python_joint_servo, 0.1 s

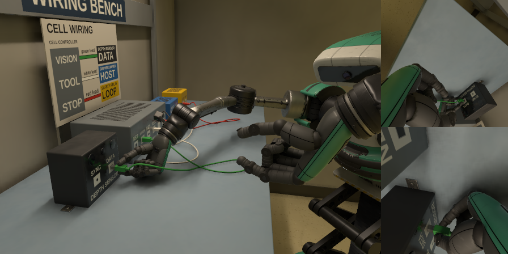R joints 119 22 -95 62 -106 43 29, 856 -68 50, 94 35 -1, -1 -1 -100, 2, tips 16 35 124, 16 59 125, 7 45 64, -10 42 57, -22 42 52. L joints 143 59 -98 71 129 -71 145, 704 279 215, 65 -76 -5, 5 -2 100, 15, tips 15 -25 124, 15 -69 126, 7 -43 74, -10 -40 66, -22 -39 60. Torso joints 77. Base. Camera 905 621 370, -30 -90 -30, -95 32 0
right.servo_j([2.083, 0.386, -1.665, 1.074, -1.841, 0.742, 0.498])
right.gripper.move(0.002)
right.move_thumb(0.016, 0.035, 0.124)
right.move_index(0.016, 0.059, 0.125)
right.move_middle(0.007, 0.045, 0.064)
right.move_ring(-0.010, 0.042, 0.057)
right.move_little(-0.022, 0.042, 0.052)
left.servo_j([2.492, 1.025, -1.718, 1.241, 2.259, -1.241, 2.535])
left.gripper.move(0.015)
left.move_thumb(0.015, -0.025, 0.124)
left.move_index(0.015, -0.069, 0.126)
left.move_middle(0.007, -0.043, 0.074)
left.move_ring(-0.010, -0.040, 0.066)
left.move_little(-0.022, -0.039, 0.060)
torso.move(0.077)
base.move(0.000, 0.000, 0.000)

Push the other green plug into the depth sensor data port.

right.servo_j([2.078, 0.377, -1.659, 1.044, -1.827, 0.738, 0.470])
right.gripper.move(0.000)
right.move_thumb(0.017, 0.041, 0.122)
right.move_index(0.017, 0.052, 0.123)
left.servo_j([2.492, 1.024, -1.718, 1.240, 2.259, -1.241, 2.535])
left.gripper.move(0.016)
left.move_middle(0.006, -0.043, 0.074)
